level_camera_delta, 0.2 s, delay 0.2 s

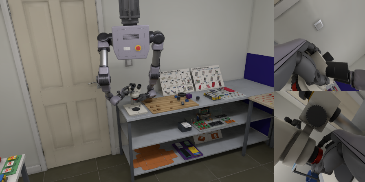R -49 729 1855, -44 0 -90, -89 13 43, 29, tips 15 16 124, 23 75 126, 5 45 63, -12 43 56, -28 40 51. L -81 620 1840, 95 -11 29, 31 18 -93, 74, tips 15 -5 125, 25 -97 126, 5 -91 126, -12 -43 56, -28 -40 51. Base. Camera 1639, -2 33 94, 100 5 0

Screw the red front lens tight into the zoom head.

R500500501500516500501t500498500i500501500m500500501r500500500l500500500 L500500501501500500485t503455491i502512502m498525496r500500500l500500500 B500500500
